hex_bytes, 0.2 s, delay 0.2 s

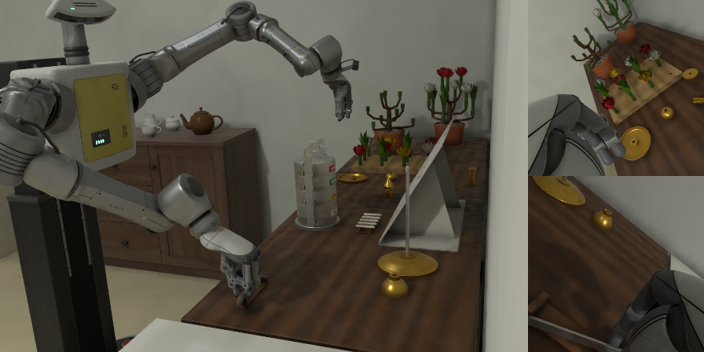R -76 502 998, 1 100 0, 93 -1 -37, 0, tips 17 38 134, 17 62 135, 7 47 81, -11 43 71. L 238 251 1682, 0 100 0, -39 0 -92, 39, tips 14 -23 134, 25 -79 135, 7 -79 135, -11 -80 131. Base. Camera 531, -2 25 97, 100 7 0

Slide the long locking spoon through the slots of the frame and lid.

8277FE7FF8047FE77AFFF8008008008008008008008008008008008008008008008008008009F0800800800800800800800800800800800800800800800
